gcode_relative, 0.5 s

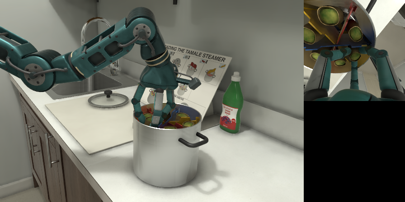R 31 -564 161, -9 12 -99, -58 80 15, 26, tips 0 -18 150, 19 11 151, -20 12 151. Camera -593 -561 449, 94 0 -35, 1 -100 2

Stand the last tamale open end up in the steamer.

G91 G1 X0.1 Y0.2 Z-5.8 A0.0 B0.0 C0.0 S10.9
M100 (thumb) 0.0 -2.3 1.5
M100 (index) 15.0 1.0 8.5
M100 (middle) -15.0 1.5 8.5
